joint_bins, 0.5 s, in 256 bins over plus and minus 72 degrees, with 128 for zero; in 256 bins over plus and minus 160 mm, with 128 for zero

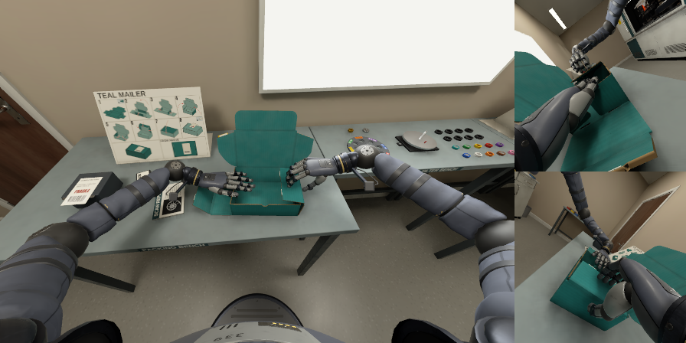R joints 51 54 -61 93 132 -60 -78, 487 -142 938, -1 49 -87, -2 87 49, 52, tips 15 13 124, 21 80 125, 4 80 125, -12 81 122, -28 83 110. L joints 46 42 -61 81 127 -62 -82, 492 96 857, -9 -49 -87, 2 87 -49, 27, tips 51 -105 74, 27 -144 97, 4 -150 106, -18 -144 98, -41 -126 79. Torso joints 700. Base. Head 0 48. Camera 128 0 1410, 67 0 -74, 0 -100 0

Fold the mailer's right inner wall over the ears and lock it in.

139 124 116 134 104 132 149 118 128 130 128 128 121 128 128 126 128 128 121 128 128 123 128 128 128 128 128 128 128 128 74 128 128 128 128 128 128 128 128 128 128 128 128 128 129 130 128 128 128 128 128 128
